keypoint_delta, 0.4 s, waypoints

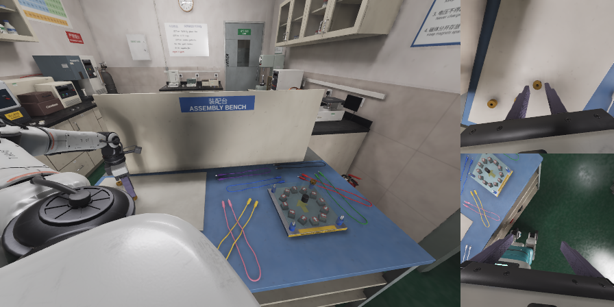R 311 50 -65, 0 100 0, 59 0 -81, 128. L -450 515 501, 0 100 0, 61 0 -79, 41. Base. Head 54 32. Camera 575, 0 53 85, 100 0 0

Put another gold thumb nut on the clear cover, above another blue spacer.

R500500500 L499536500499500500498500499 B500500500
